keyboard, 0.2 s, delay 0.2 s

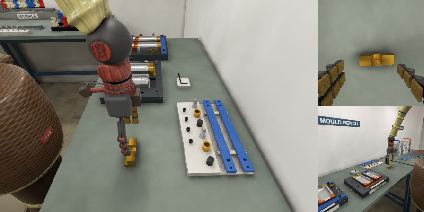R -91 396 313, 0 100 1, 1 1 -100, 104. Camera 481, 0 67 74, 100 1 0

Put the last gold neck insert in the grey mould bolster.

> f1
